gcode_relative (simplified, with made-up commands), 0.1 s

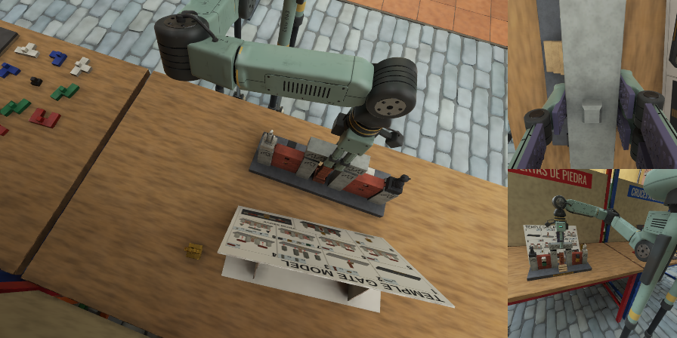R 563 398 188, 0 0 -100, 100 0 0, 40. Base. Camera 891 274 761, -36 -8 -93, -34 94 5

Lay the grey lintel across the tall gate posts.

G91 G1 X-0.4 Y-0.9 Z-2.3 A0.0 B0.0 C0.0 S29.8
